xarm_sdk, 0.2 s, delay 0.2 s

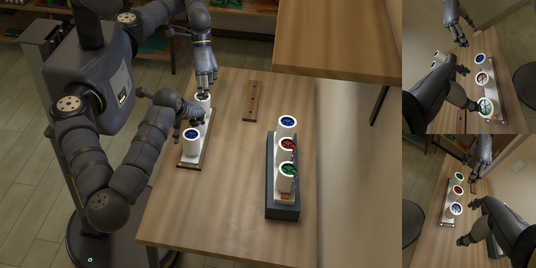R 347 -84 203, 0 0 -100, 34 94 0, 90, tips 15 -6 124, 24 99 126, 6 100 125, -10 40 66, -21 39 59. L 345 137 196, 0 0 -100, -37 93 0, 90, tips 15 5 124, 24 -100 126, 6 -99 126, -10 -40 66, -22 -39 59. Base. Camera 572 -934 1075, -14 69 -71, 98 21 0
right.set_servo_cartesian([347.0, -83.5, 203.1, 180.0, -0.3, 160.2])
right.set_gripper_position(800)
right.move_thumb(14.8, -6.0, 124.2)
right.move_index(23.7, 99.4, 125.7)
right.move_middle(5.9, 99.5, 125.5)
right.move_ring(-9.9, 40.4, 65.8)
right.move_little(-20.9, 39.4, 59.4)
left.set_servo_cartesian([344.6, 137.1, 195.9, -179.9, 0.1, -158.2])
left.set_gripper_position(793)
left.move_thumb(14.7, 5.2, 124.4)
left.move_index(23.8, -99.6, 125.8)
left.move_middle(6.3, -99.1, 125.8)
left.move_ring(-9.7, -40.1, 66.2)
left.move_little(-21.5, -39.2, 59.3)
base.move(0.0, 0.0, 0.0)

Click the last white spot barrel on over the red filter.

right.set_servo_cartesian([347.1, -83.8, 203.0, 180.0, -0.3, 160.2])
right.move_thumb(14.8, -5.9, 124.3)
right.move_index(23.6, 99.3, 125.7)
right.move_middle(5.9, 99.7, 125.5)
right.move_ring(-9.9, 40.4, 66.0)
right.move_little(-21.1, 39.3, 59.2)
left.set_servo_cartesian([346.3, 156.2, 202.9, -180.1, 0.0, -158.2])
left.set_gripper_position(797)
left.move_thumb(14.8, 5.6, 124.4)
left.move_index(23.7, -99.6, 125.8)
left.move_middle(6.3, -99.8, 125.8)
left.move_ring(-9.8, -39.9, 66.8)
left.move_little(-21.2, -38.5, 59.3)
base.move(-0.1, 0.0, 0.0)
